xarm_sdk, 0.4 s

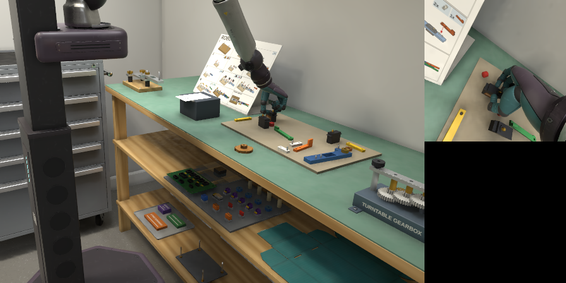R 658 -171 883, 0 0 -100, 99 -12 0, 8, tips 17 30 107, 18 64 108, 7 43 74, -10 40 66, -21 39 60. Base. Camera -306 -1202 1301, 53 77 -36, 83 -55 4
arm.set_servo_cartesian([658.2, -171.1, 883.2, 179.9, 0.2, 83.0])
arm.set_gripper_position(75)
arm.move_thumb(17.4, 29.9, 106.7)
arm.move_index(17.8, 63.6, 107.9)
arm.move_middle(6.6, 43.2, 74.5)
arm.move_ring(-9.9, 40.0, 66.1)
arm.move_little(-21.3, 38.8, 59.6)
base.move(0.0, 0.0, 0.0)

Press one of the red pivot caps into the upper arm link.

arm.set_servo_cartesian([658.1, -171.1, 883.2, 179.9, 0.2, 83.0])
arm.set_gripper_position(40)
arm.move_thumb(17.3, 33.1, 104.0)
arm.move_index(18.7, 58.1, 105.4)
arm.move_middle(6.6, 43.2, 71.5)
arm.move_ring(-9.9, 40.0, 63.1)
arm.move_little(-21.3, 38.8, 57.6)
